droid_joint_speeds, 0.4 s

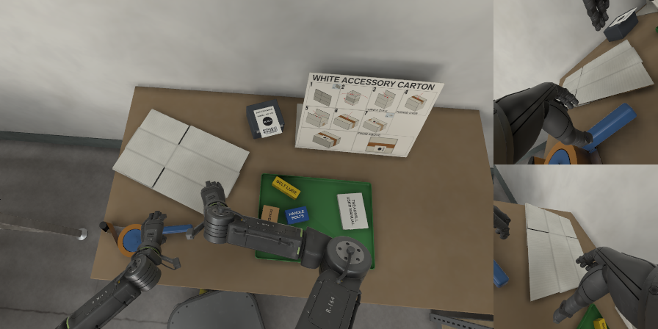R joints 40 51 -66 115 22 -69 66, 487 -183 174, 0 0 -100, 100 0 0, 81, tips 13 -10 103, 18 89 104, 3 90 105, -11 90 102, -24 88 86. L joints 28 20 -70 98 -11 -64 65, 473 -14 105, 20 -4 -98, -95 22 -21, 55, tips 13 -6 105, 18 -73 106, 3 -73 105, -10 -74 102, -23 -75 92. Torso joints 843. Base. Camera 281 -232 1066, 31 -10 -95, -31 -95 0

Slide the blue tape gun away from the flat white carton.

[0.00, 0.00, 0.00, 0.00, 0.00, 0.00, 0.00, 0.00, 0.000, 0.000, 0.000, 0.000, 0.000, 0.000, 0.000, 0.000, 0.000, 0.000, 0.000, 0.000, 0.000, 0.000, 0.000, -0.10, -0.11, -0.01, -0.41, -0.20, 0.33, 0.14, 0.32, 0.000, 0.000, 0.000, 0.000, 0.000, 0.000, 0.000, 0.000, 0.000, 0.000, 0.000, 0.000, 0.000, 0.000, 0.000, 0.000, 0.000, 0.000, 0.000]
